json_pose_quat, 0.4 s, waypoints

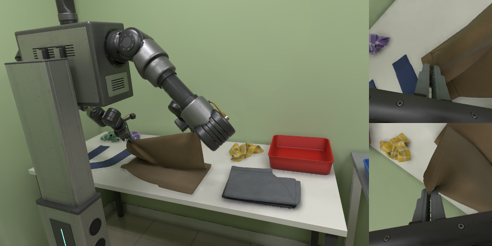R 376 -316 242, 67 2 -74, -59 62 -52, 4. L 392 66 153, 62 0 -78, -62 -61 -49, 6. Base. Camera -682 -768 636, 86 41 -30, 40 -91 -8
{"right": {"position": [0.376, -0.316, 0.242], "rotation": [0.328, -0.410, 0.838, -0.151], "gripper": 0.004}, "left": {"position": [0.392, 0.066, 0.153], "rotation": [0.144, -0.847, 0.416, -0.297], "gripper": 0.006}, "base": [0.000, 0.000, 0.000]}

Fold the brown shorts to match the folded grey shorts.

{"right": {"position": [0.308, -0.318, 0.203], "rotation": [0.294, -0.502, 0.791, -0.189], "gripper": 0.006}, "left": {"position": [0.365, 0.067, 0.127], "rotation": [0.174, -0.797, 0.510, -0.272]}, "base": [0.000, 0.000, -0.001]}
